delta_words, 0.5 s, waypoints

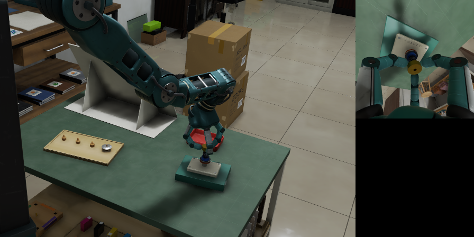R 151 767 1226, 20 98 -8, 91 -22 -37, 35, tips 0 -26 136, 22 13 136, -22 13 137. Base. Camera 871, 4 47 88, 100 -7 0

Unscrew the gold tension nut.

R left 3 near 3 cw 68 open 1t500500499i499500499m500500500 B500500500
